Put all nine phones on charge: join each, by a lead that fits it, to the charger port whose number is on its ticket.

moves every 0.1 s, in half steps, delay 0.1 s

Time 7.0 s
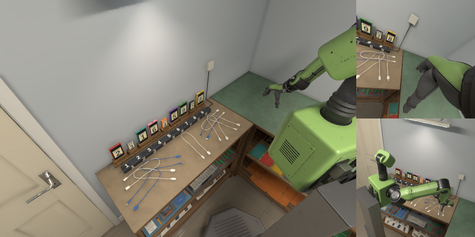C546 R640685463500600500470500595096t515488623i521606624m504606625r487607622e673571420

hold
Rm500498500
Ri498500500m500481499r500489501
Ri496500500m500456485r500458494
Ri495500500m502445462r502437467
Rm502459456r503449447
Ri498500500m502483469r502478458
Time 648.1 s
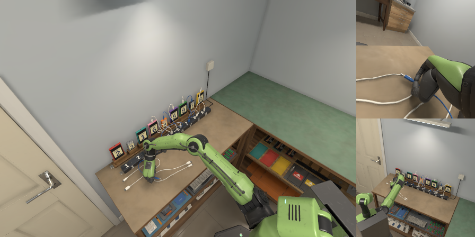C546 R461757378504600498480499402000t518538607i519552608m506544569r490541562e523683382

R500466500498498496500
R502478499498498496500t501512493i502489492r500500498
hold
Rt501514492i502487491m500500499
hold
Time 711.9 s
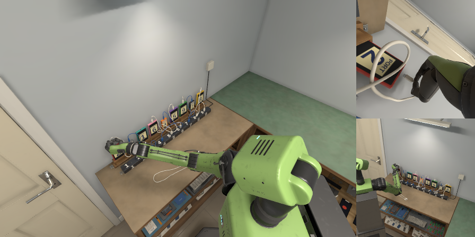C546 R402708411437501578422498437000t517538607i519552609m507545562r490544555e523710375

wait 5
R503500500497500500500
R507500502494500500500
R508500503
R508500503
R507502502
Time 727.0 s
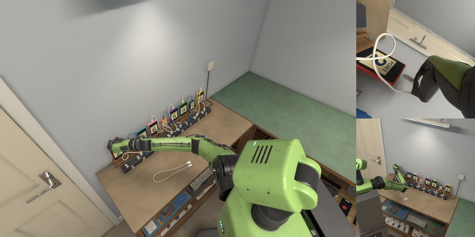C546 R404709411429511569430499428000t516538607i519552609m507545562r490544555e528697391

R498506504
R499510503
R500510500
R500508500
R500508500
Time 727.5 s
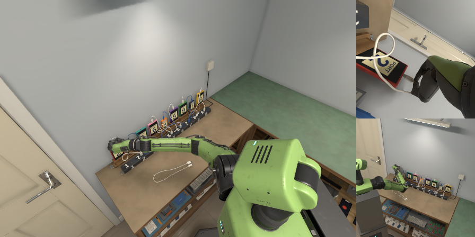C546 R404711412429511569430499428000t516538607i519552609m507545562r490544555e527698391

Rt503513493i503488491m500500501r500500501
Rt503515491i503486489
Rt503517489i504484487
Rt503519488i504482486
Rt504520486i505481484
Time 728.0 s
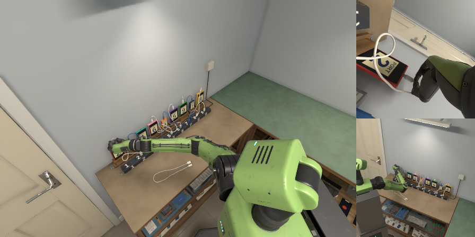C546 R404711411429511569430499428000t516538607i519552609m507545562r490544556e527698390

Rt504522484i505479482
hold
hold
R498506501
R498508501499502498500
R499510503
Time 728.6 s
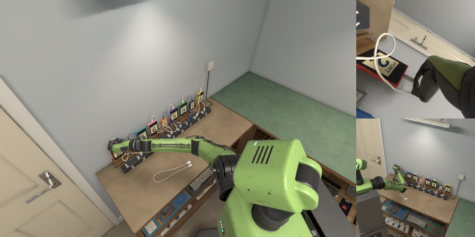C546 R404711411429511569430499428000t516538607i519552609m507545562r490544556e527698390

R499510503
R499510503
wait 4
R499508503499506496500
R499506503497510492500
R499506503
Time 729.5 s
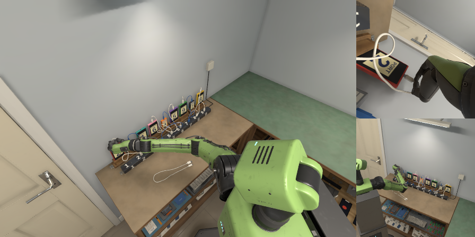C546 R404711411432513572428500431000t516539607i519552609m507545562r490544556e527698390

hold
R501508504
R501510504
hold
R499512503
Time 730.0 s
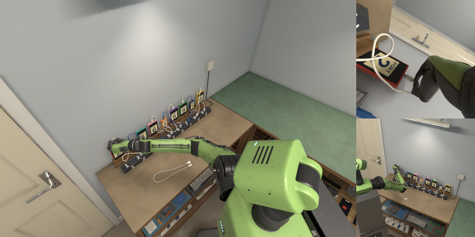C546 R404711412432514572427500432000t516539607i519552609m507545562r490544556e527698390

hold
hold
hold
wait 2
R499514503
R499518503
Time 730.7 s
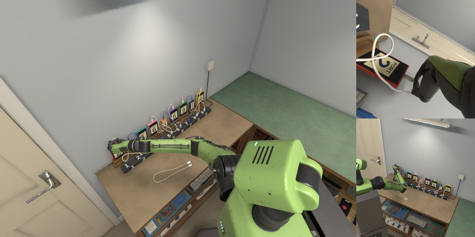C546 R404712412432514572427500431000t516539607i519552609m507545562r490544556e526699390

R498522501
R499526503499502496500
R499530503
R498530504
R499530506
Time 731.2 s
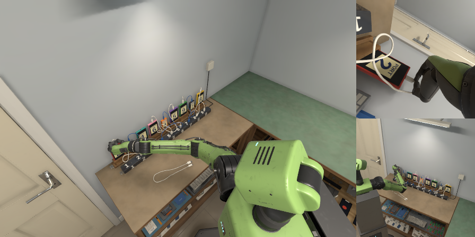C546 R404713411432514572427501432000t514539607i519552610m507545562r490544556e526700388

R499534506
R497538507
R498540508
R494506506499500498500
R496506508498502497500
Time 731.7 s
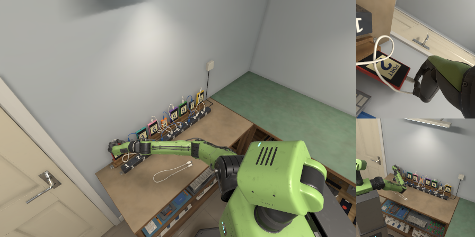C546 R404713410432513572428501431000t513539607i519552610m507545562r490544556e526700388

hold
hold
hold
R498508501
hold
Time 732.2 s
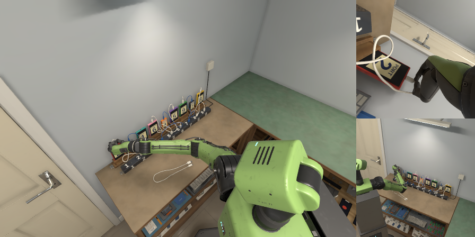C546 R404713411432514572427501432000t514539607i519552610m507545562r490544556e526700389

hold
R502512503
R502514503
hold
hold
